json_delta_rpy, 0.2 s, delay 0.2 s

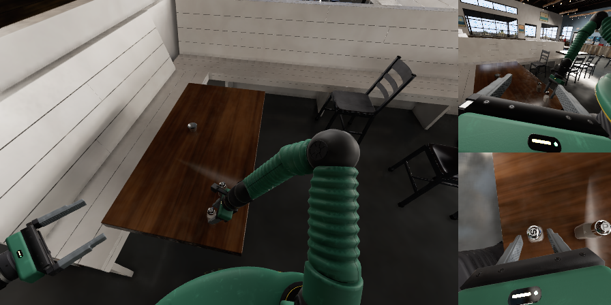R 445 -38 71, 20 42 -89, 90 -43 0, 61. L 387 292 355, 51 -84 -19, -86 -49 -15, 110. Base. Head -14 50. Camera 108 -16 866, 62 -16 -77, -25 -97 0

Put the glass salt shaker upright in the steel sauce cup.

{"right": {"position": {"x": 1.3, "y": 1.8, "z": -3.4}}}
